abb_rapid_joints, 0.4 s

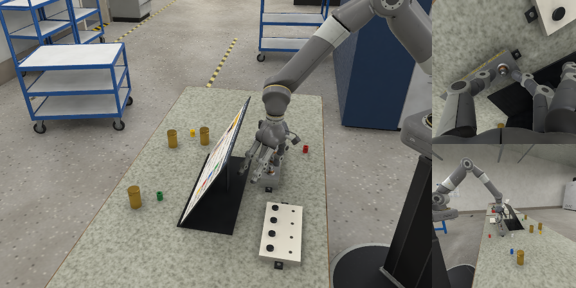R joints 37 38 6 104 -17 45 -53, 523 -290 85, 1 0 -100, 97 22 1, 32, tips 0 -29 176, 30 118 162, 0 26 178, -30 121 160. Torso joints 856. Base. Camera 1185 576 854, -39 -75 -54, -88 47 -2
MoveAbsJ [36.8,37.9,5.8,103.6,-17.0,44.7,-52.6], vmax, fine, tool0;
g_MoveTo 31.8;
Set_thumb [0.0,-28.7,175.7];
Set_index [30.3,118.3,162.4];
Set_middle [0.0,26.4,178.2];
Set_ring [-30.3,120.5,160.3];
Set_torso [856.1];
Set_base [0.0,0.0,0.0];

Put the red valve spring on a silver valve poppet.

MoveAbsJ [37.0,36.3,5.9,103.7,-17.2,46.4,-53.3], vmax, fine, tool0;
g_MoveTo 32.7;
Set_thumb [0.0,-28.7,175.6];
Set_index [30.3,124.3,157.0];
Set_middle [0.0,26.3,178.1];
Set_ring [-30.3,124.0,157.4];
Set_base [-0.2,0.0,0.0];
